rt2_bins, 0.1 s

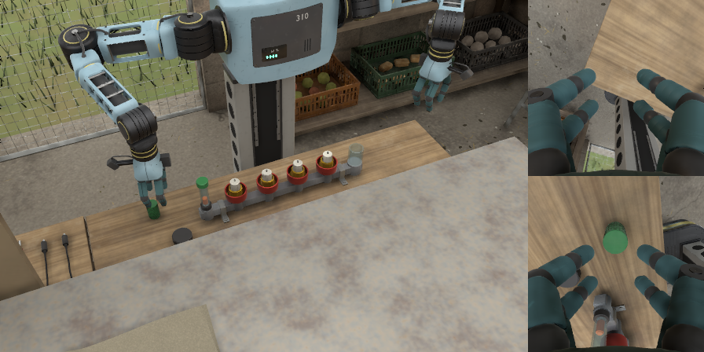R 291 -432 881, 0 0 -100, -97 26 0, 41, tips 19 -29 131, 19 28 131, -19 28 131, -19 -29 131. L 312 333 952, 0 0 -100, 44 -90 0, 39, tips 19 28 131, 19 -27 131, -19 -27 131, -19 27 131. Base. Camera 1196 -472 1783, -67 24 -70, 37 93 -3

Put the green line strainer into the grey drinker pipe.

0 128 128 124 128 128 128 162 128 128 128 128 128 128 128 128 128 128 128 128 128 128 128 128 128 128 167 128 128 128 128 128 128 128 128 128 128 128 128 128 128 128
